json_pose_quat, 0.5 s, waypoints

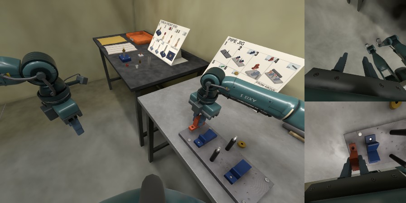R 481 -195 900, 0 0 -100, -87 -50 0, 20. L 387 254 984, 0 0 -100, -65 -76 0, 46. Base. Head 0 41. Camera 114 0 1335, 75 0 -66, 0 -100 0
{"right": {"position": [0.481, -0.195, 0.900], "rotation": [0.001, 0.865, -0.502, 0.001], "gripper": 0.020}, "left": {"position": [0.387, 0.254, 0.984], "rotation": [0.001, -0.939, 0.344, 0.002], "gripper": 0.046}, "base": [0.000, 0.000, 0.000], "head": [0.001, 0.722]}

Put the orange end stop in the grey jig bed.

{"right": {"position": [0.480, -0.194, 0.889], "rotation": [-0.003, 0.863, -0.506, -0.001], "gripper": 0.000}}
